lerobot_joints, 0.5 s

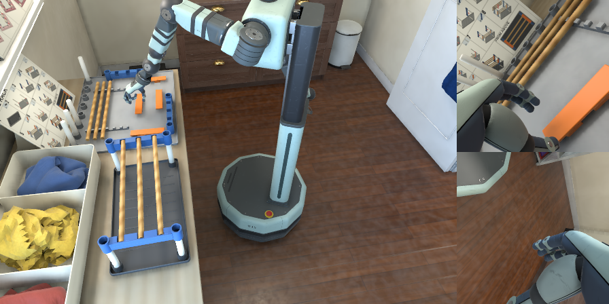R joints -10 3 3 28 35 63 6, -97 -348 557, -15 -52 -84, 96 12 -25, 81, tips 13 -10 103, 18 89 104, 3 90 105, -11 90 102. L joints 109 -11 7 86 23 8 33, 582 165 889, -1 0 -100, -92 -40 1, 46, tips 12 -10 104, 20 -69 105, 6 -69 106, -8 -34 55. Torso joints 824. Base. Camera -133 1213 1854, 18 -65 -74, -96 -26 0
{"right_j1.pos": -9.9, "right_j2.pos": 3.3, "right_j3.pos": 3.5, "right_j4.pos": 28.3, "right_j5.pos": 35.4, "right_j6.pos": 63.0, "right_j7.pos": 5.7, "right_grip.pos": 100, "right_thumb_x.pos": 12.5, "right_thumb_y.pos": -10.4, "right_thumb_z.pos": 103.3, "right_index_x.pos": 17.7, "right_index_y.pos": 89.0, "right_index_z.pos": 104.3, "right_middle_x.pos": 3.3, "right_middle_y.pos": 89.6, "right_middle_z.pos": 105.3, "right_ring_x.pos": -10.5, "right_ring_y.pos": 89.9, "right_ring_z.pos": 102.2, "left_j1.pos": 109.0, "left_j2.pos": -11.3, "left_j3.pos": 6.6, "left_j4.pos": 86.3, "left_j5.pos": 23.3, "left_j6.pos": 7.9, "left_j7.pos": 32.6, "left_grip.pos": 57, "left_thumb_x.pos": 12.2, "left_thumb_y.pos": -9.9, "left_thumb_z.pos": 104.2, "left_index_x.pos": 19.8, "left_index_y.pos": -68.8, "left_index_z.pos": 105.4, "left_middle_x.pos": 5.7, "left_middle_y.pos": -68.9, "left_middle_z.pos": 105.6, "left_ring_x.pos": -8.1, "left_ring_y.pos": -33.9, "left_ring_z.pos": 55.5, "t1.pos": 824.4, "forward.pos": 0.0, "left.pos": 0.0, "turn_left.pos": 0.0}

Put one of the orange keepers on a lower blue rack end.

{"right_j1.pos": -9.8, "right_j2.pos": 3.3, "right_j3.pos": 3.5, "right_j4.pos": 28.4, "right_j5.pos": 35.5, "right_j6.pos": 63.1, "right_j7.pos": 5.7, "right_grip.pos": 100, "right_thumb_x.pos": 12.5, "right_thumb_y.pos": -10.3, "right_thumb_z.pos": 103.3, "right_index_x.pos": 17.8, "right_index_y.pos": 89.0, "right_index_z.pos": 104.3, "right_middle_x.pos": 3.3, "right_middle_y.pos": 89.6, "right_middle_z.pos": 105.3, "right_ring_x.pos": -10.6, "right_ring_y.pos": 89.9, "right_ring_z.pos": 102.2, "left_j1.pos": 107.1, "left_j2.pos": -11.5, "left_j3.pos": 8.0, "left_j4.pos": 83.0, "left_j5.pos": 24.6, "left_j6.pos": 7.2, "left_j7.pos": 31.6, "left_grip.pos": 57, "left_thumb_x.pos": 12.3, "left_thumb_y.pos": -9.8, "left_thumb_z.pos": 104.2, "left_index_x.pos": 19.7, "left_index_y.pos": -68.9, "left_index_z.pos": 105.9, "left_middle_x.pos": 5.7, "left_middle_y.pos": -69.1, "left_middle_z.pos": 105.6, "left_ring_x.pos": -8.1, "left_ring_y.pos": -33.8, "left_ring_z.pos": 55.6, "t1.pos": 824.2, "forward.pos": 0.0, "left.pos": 0.0, "turn_left.pos": 0.0}
